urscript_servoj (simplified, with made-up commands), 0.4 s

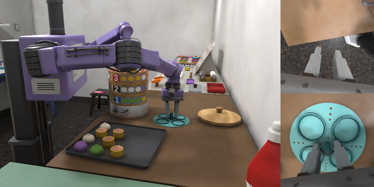R joints 96 9 68 71 -52 -86 -6, 551 -4 918, 0 0 -100, -100 0 0, 31. L joints 133 104 71 134 39 149 -62, 317 389 1091, 0 0 -100, -57 -82 0, 28. Torso joints 785. Base. Camera 396 -1025 1303, 1 96 -27, 100 -1 0
right: servoj([1.6770, 0.1565, 1.1943, 1.2401, -0.9095, -1.5076, -0.1058])
right: rq_move(171)
left: servoj([2.3248, 1.8095, 1.2344, 2.3328, 0.6728, 2.6007, -1.0805])
left: rq_move(179)
set_torso([0.785])
set_base([0.000, 0.000, 0.0000])

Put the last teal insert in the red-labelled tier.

right: servoj([1.6702, 0.1554, 1.1878, 1.2407, -0.9193, -1.4929, -0.1087])
left: servoj([2.3249, 1.8088, 1.2336, 2.3325, 0.6733, 2.6001, -1.0797])
set_base([0.000, 0.000, -0.0001])
